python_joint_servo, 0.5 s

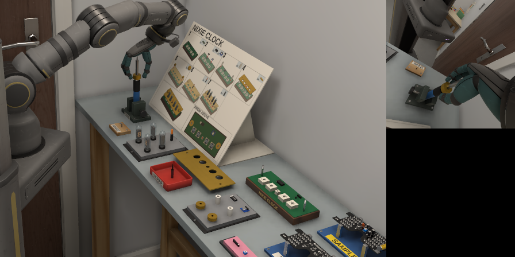R joints 46 56 34 51 -2 106 -135, 465 -184 937, 0 0 -100, -44 90 0, 29, tips 13 18 104, 21 60 105, 5 60 105. Torso joints 511. Camera -1169 -741 1659, 87 20 -46, 25 -97 6
arm.servo_j([0.798, 0.984, 0.588, 0.885, -0.036, 1.854, -2.351])
arm.gripper.move(0.029)
arm.move_thumb(0.013, 0.018, 0.104)
arm.move_index(0.021, 0.060, 0.105)
arm.move_middle(0.005, 0.060, 0.105)
torso.move(0.511)

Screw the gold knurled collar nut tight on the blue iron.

arm.servo_j([0.780, 0.995, 0.589, 0.863, -0.065, 1.885, -2.402])
arm.gripper.move(0.020)
arm.move_thumb(0.013, 0.023, 0.104)
arm.move_index(0.020, 0.055, 0.105)
arm.move_middle(0.005, 0.055, 0.105)
